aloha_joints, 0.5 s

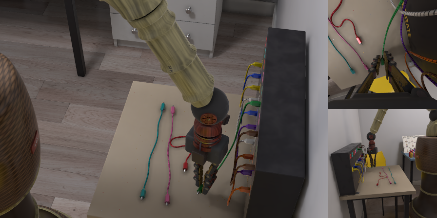R joints 5 40 36 75 -2 29 113, 644 -55 820, 0 -2 -100, 90 -44 1, 12. Torso joints 324. Camera 604 -798 1878, -5 68 -73, 100 7 -1
[0.083, 0.691, 0.632, 1.306, -0.030, 0.502, 1.967, 0.09, 0.324]

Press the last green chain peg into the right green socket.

[0.095, 0.556, 0.597, 1.383, -0.045, 0.583, 1.184, 0.05, 0.324]
